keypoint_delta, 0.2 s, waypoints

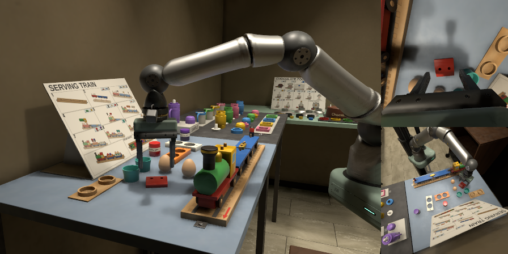R -90 259 762, 1 100 0, -99 1 -11, 73. Camera 318, 0 20 98, 100 -1 0

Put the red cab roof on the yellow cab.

R501513501494501496502499500
